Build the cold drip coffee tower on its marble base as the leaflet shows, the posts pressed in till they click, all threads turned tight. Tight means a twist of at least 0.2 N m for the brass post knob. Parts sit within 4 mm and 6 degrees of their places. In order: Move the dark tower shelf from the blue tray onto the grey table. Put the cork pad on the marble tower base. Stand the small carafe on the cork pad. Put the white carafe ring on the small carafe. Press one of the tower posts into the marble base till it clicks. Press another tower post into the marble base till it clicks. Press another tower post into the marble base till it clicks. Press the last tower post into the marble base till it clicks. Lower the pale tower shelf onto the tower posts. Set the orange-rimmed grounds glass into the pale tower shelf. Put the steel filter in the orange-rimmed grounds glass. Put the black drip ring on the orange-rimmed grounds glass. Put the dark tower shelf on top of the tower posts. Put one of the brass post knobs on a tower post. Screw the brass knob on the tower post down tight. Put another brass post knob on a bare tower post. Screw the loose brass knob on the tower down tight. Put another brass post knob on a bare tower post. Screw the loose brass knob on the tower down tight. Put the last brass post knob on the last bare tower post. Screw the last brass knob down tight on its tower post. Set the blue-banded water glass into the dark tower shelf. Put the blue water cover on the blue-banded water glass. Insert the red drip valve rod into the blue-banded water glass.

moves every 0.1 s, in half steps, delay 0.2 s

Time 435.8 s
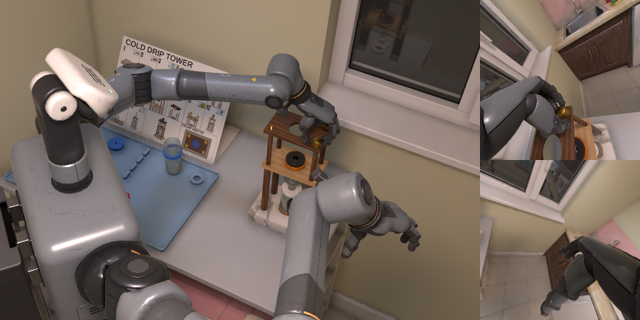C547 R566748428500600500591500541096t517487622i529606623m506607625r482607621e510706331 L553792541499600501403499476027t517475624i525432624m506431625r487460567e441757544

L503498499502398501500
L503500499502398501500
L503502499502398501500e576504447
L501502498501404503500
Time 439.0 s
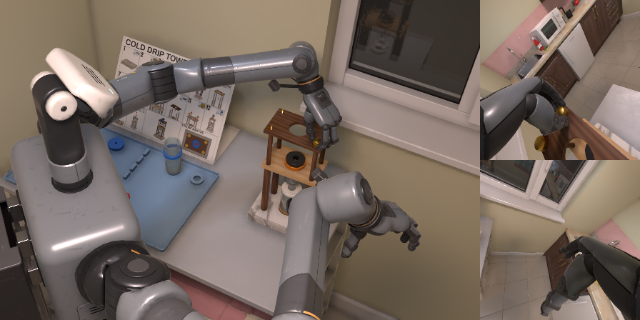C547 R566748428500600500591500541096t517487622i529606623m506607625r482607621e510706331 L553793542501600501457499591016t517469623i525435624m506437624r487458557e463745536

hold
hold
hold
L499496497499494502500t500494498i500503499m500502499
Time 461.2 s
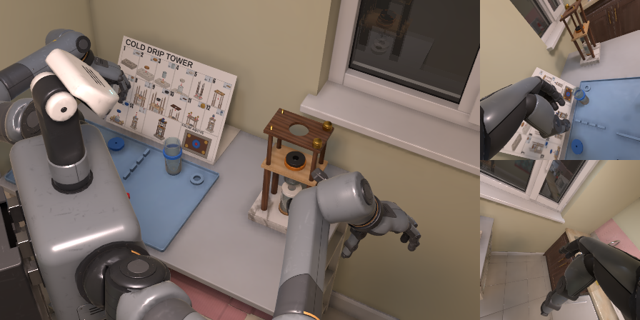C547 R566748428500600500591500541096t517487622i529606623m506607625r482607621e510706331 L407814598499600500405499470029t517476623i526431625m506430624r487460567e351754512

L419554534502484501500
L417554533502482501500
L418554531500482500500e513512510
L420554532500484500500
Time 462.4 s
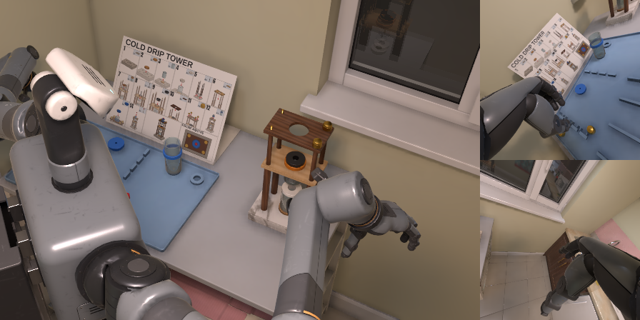C547 R566748428500600500591500541096t517487622i529606623m506607625r482607621e510706331 L365842615499600500417500444029t517476623i526431625m506430624r487460567e364763523

hold
hold
R500506500e500506500 L500506500e497506497
R500520500e500520500 L500520500e497518497
R500534500e500534500 L500534500e499534497
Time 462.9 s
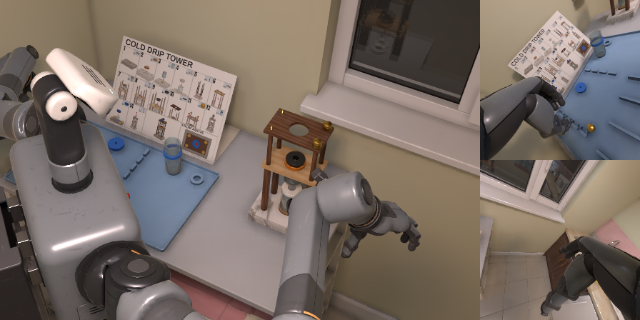C547 R566748428500600500591500541096t517487622i529606623m506607625r482607621e510707331 L365842615499600500417499444029t517476623i526431625m506430624r487460567e364764523

R500544500e500544500 L500544500e501544498
R500554500e501548498 L500554500e506548502
R500556500e501548498 L500554500e507548503
R500546500e500544500 L500546500e502544501
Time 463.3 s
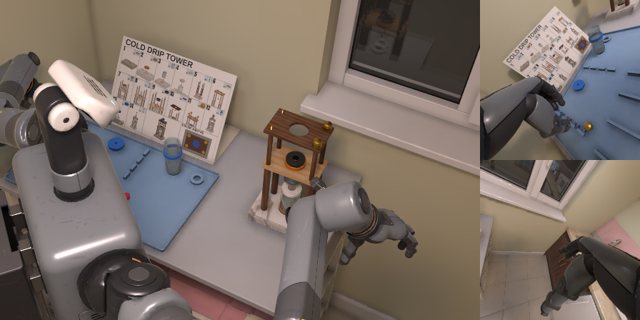C547 R566756428500600500591500541096t517487622i529606623m506607625r482607621e510716331 L365850615499600500417499444029t517476623i526431625m506430624r487460567e364773524

R500542500e500544500 L500544500e499544497
R501542498e500544500 L500542500e499544497
R500544500e500544500 L500544500e501544498
R500542500e500544500 L500542500e498544499
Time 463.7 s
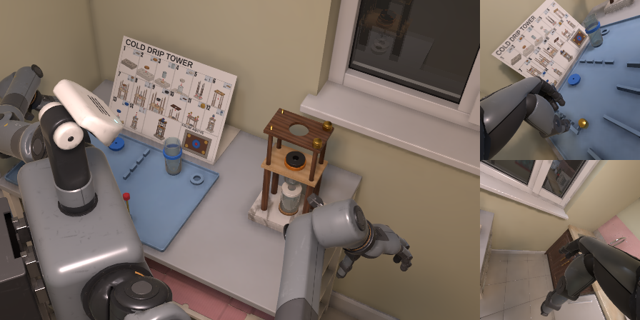C547 R566767428500600500591500541096t517487622i529606623m506607625r482607621e510725331 L365861615499600500417499444029t517476623i526431625m506430624r487460567e365783524

R500542500e500544500 L500540500e497542497
R500534500e500542500 L500534500e493540495
R500522500e500530500 L500522500e493530495
Le497512497
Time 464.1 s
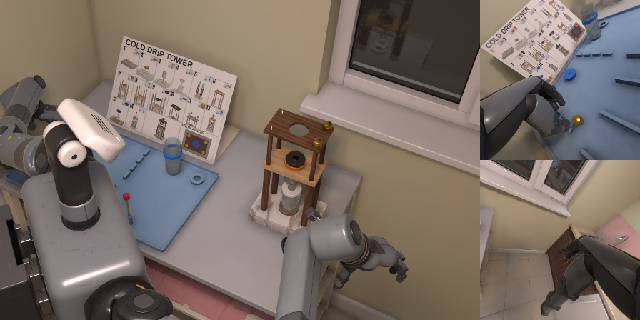C547 R566777428500600500591500541096t517487622i529606623m506607625r482607621e510735331 L365871615499600500417499444029t517476623i526431625m506430624r487460567e364792523

hold
hold
hold
L500502500
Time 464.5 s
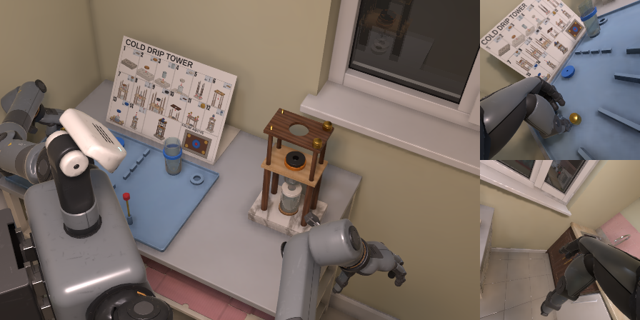C547 R566778428500600500591500541096t517487622i529606623m506607625r482607621e510736332 L365872615499600500417499444029t517476623i526431625m506430624r487460567e363794523

hold
L500504496
L499508493
L499510493
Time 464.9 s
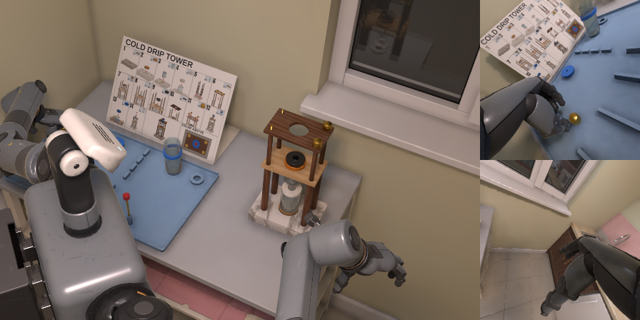C547 R566778428500600500591500541096t517487622i529606623m506607625r482607621e510736332 L365872615499600500417499444029t517476623i526431625m506430624r487460567e363794523

L500510494
L500510494
L499510493
L499510493
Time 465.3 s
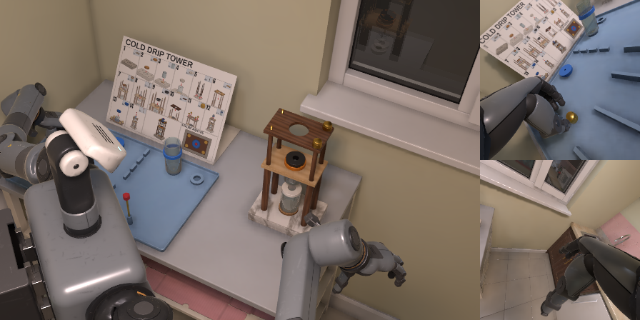C547 R566778428500600500591500541096t517487622i529606623m506607625r482607621e510736332 L365874613499600500417499444029t517476623i526431625m506430624r487460567e363795522

L500510496
L501510498
L500510500
L500512500500498500500
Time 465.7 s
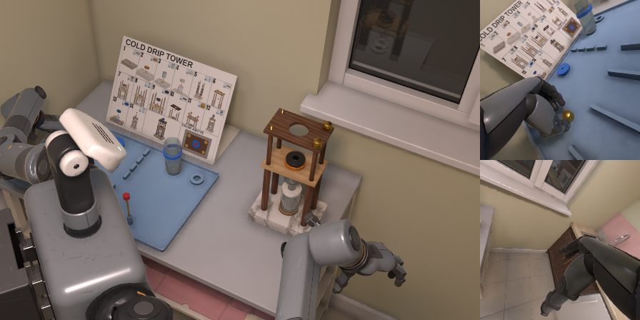C547 R566778428500600500591500541096t517487622i529606623m506607625r482607621e510736332 L365877612499600500417499444029t517476623i526431625m506430624r487460567e364796522

L500512500
L500512500
L500510500
L500510500
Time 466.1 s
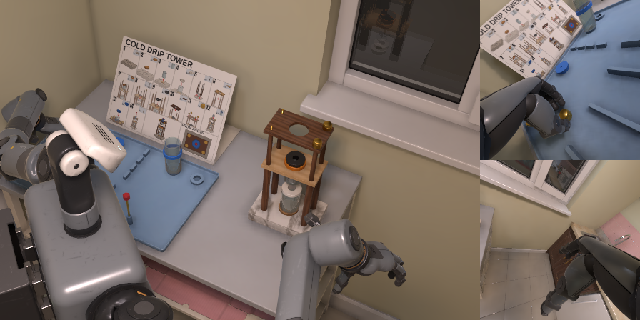C547 R566778428500600500591500541096t517487622i529606623m506607625r482607621e510736332 L365879612499600500418500443029t517476623i526431625m506430624r487460567e366797523

L500512500
L500510500
L500506500
hold
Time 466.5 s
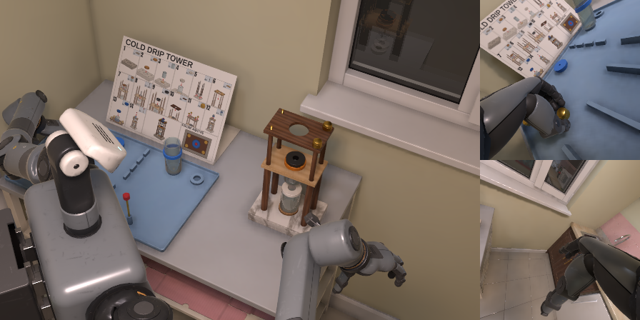C547 R566778428500600500591500541096t517487622i529606623m506607625r482607621e510736332 L365882612499600500418499443029t517476623i526431625m506430624r487460567e367798524

hold
Lt500497500i500504500m500503500
Lt500496500i500505500m500504500
Lt500496500i499505500m500504500
Lt500496500i499506500m500504500
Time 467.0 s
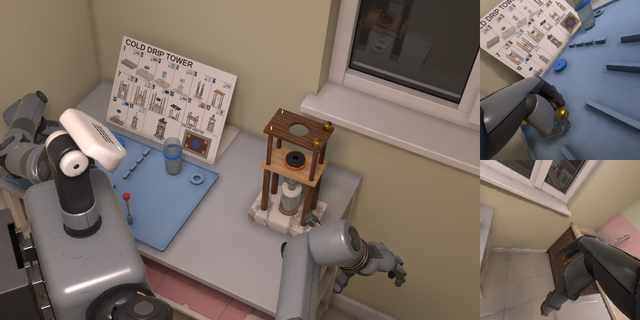C547 R566778428500600500591500541096t517487622i529606623m506607625r482607621e510736332 L365882612499600500418499443026t517475623i525432625m506431624r487460567e368798524

Lt500496500i499506500m500504500
Lt500501500i500501499m500504500
L498502499i500500499m500505500
Lm500505500
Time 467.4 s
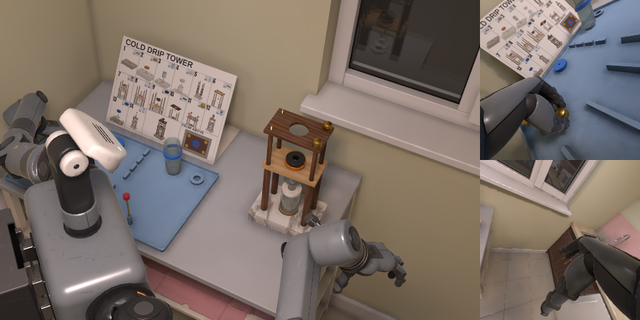C547 R566778428500600500591500541096t517487622i529606623m506607625r482607621e510736332 L365882612499600501418500443019t517472624i525437626m506436624r487460567e368798524

Lt500499500m500499500
Lt500494499i500503499m500500499r500500499
Lt501489498i500505499m500502498r500500497
Lt501487497i500506499m500505498
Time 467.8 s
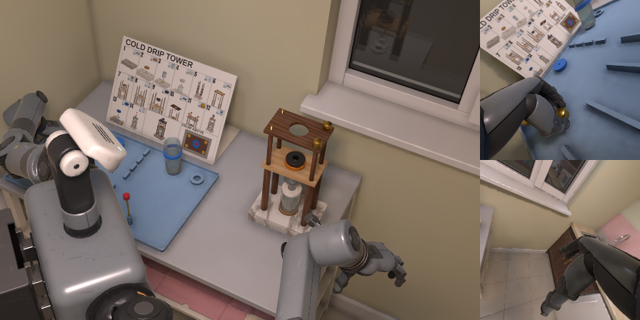C547 R566778428500600500591500541096t517487622i529606623m506607625r482607621e510737332 L365882612499600500418499443019t517473624i525436624m506438624r487460567e368798524

L500498500r500500497
R500500500 L500488500i499507498m500506498r500500497
L500480500r500500497
L500484500r500500497
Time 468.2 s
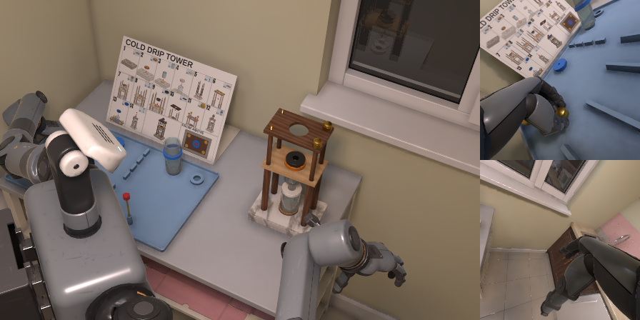C547 R566778428500600500591500541096t517487622i529606623m506607625r482607621e510737332 L365881612499600500418499443016t517471623i525436625m506439624r487460563e367797523

L500492500m500505498r500500497
hold
R500500500 Lr500499498
R500498500 L500498500
